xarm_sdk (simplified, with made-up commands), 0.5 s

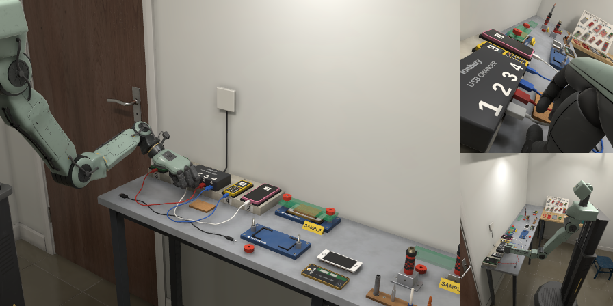R 637 -225 836, 13 -29 -95, -29 -92 24, 10, tips 22 36 129, 23 77 131, 8 52 89, -13 48 79. Base. Camera -976 -1083 1728, 85 37 -38, 40 -92 0
arm.set_servo_cartesian([637.1, -225.0, 836.4, 165.7, -11.8, -14.6])
arm.set_gripper_position(72)
arm.move_thumb(21.8, 36.0, 128.8)
arm.move_index(23.3, 77.3, 130.5)
arm.move_middle(7.9, 52.5, 88.9)
arm.move_ring(-13.3, 48.3, 79.5)
base.move(0.0, 0.0, 0.0)

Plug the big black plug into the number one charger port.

arm.set_servo_cartesian([637.1, -222.5, 844.0, 166.4, -14.4, -13.3])
arm.set_gripper_position(89)
arm.move_thumb(22.8, 34.0, 128.8)
arm.move_index(23.2, 77.7, 130.7)
arm.move_middle(7.9, 52.5, 90.0)
arm.move_ring(-13.3, 48.6, 79.2)
